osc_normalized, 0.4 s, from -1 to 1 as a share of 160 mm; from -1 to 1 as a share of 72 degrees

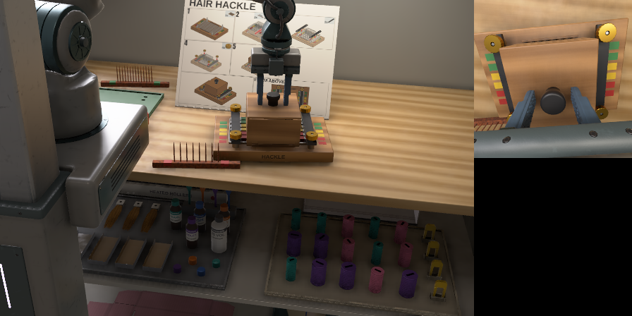R 452 -347 119, -1 0 -100, 16 -99 -1, 50. Base. Camera -883 -466 716, 86 13 -49, 16 -99 2

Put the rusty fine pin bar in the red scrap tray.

[0.003, 0.002, 0.101, 0.000, 0.000, 0.003, 0.10, 0.000, 0.000, 0.000]
